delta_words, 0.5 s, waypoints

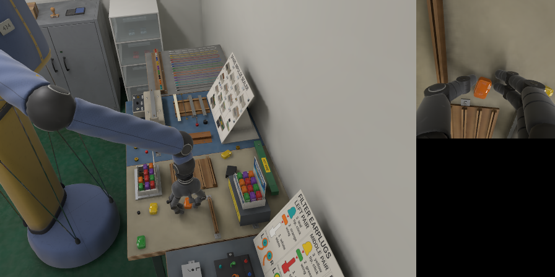R -122 1165 884, -3 100 7, -97 -1 -25, 36, tips 0 -30 176, 15 29 178, -15 29 178. Base. Camera 1188, -2 67 74, 100 3 0

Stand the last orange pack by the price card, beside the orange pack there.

R down 1 tipaway 0 close 13t500506500i500494500m500494500 B500500500
